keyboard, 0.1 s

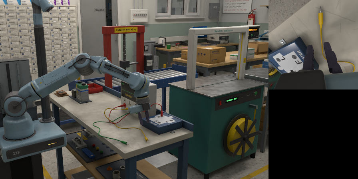R 59 508 1285, 19 97 -17, -95 13 -29, 23. Base. Camera 587, 0 26 97, 100 0 0

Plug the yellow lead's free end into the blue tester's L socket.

> a2 f5 s7 k4 q2 j1
